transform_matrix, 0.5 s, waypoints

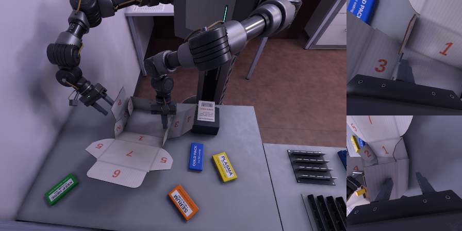R 630 -206 104, -11 56 -82, 53 -67 -53, 62. L 533 29 32, 37 24 -90, 51 -86 -2, 0. Base. Camera 829 312 701, -45 -35 -82, -56 83 -5
right matrix: 0.844 0.525 -0.109 0.630 0.489 -0.668 0.561 -0.206 0.222 -0.526 -0.821 0.104; gripper: 0.062
left matrix: 0.775 0.511 0.372 0.533 0.453 -0.860 0.237 0.029 0.440 -0.016 -0.898 0.032; gripper: 0.000
base: 0.000 0.000 0.000

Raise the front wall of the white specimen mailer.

right matrix: 0.884 0.467 -0.037 0.640 0.408 -0.728 0.552 -0.248 0.230 -0.502 -0.833 0.109; gripper: 0.045
left matrix: 0.771 0.512 0.379 0.533 0.452 -0.859 0.240 0.029 0.449 -0.013 -0.894 0.029
